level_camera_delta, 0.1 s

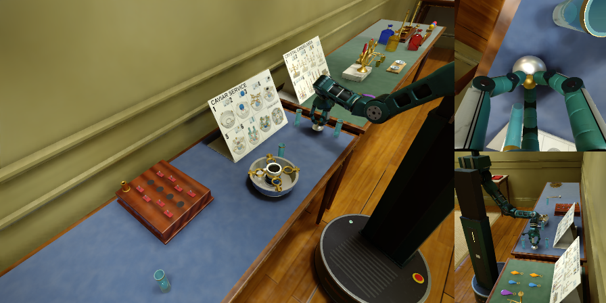R 432 736 1050, 0 100 0, -64 0 -77, 12, tips 0 -16 152, 12 7 153, -12 7 152. Base. Camera 788, -3 66 75, 100 4 0

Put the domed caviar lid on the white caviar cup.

R492483489499495501488t500513494i483490490m516491490 B500500500
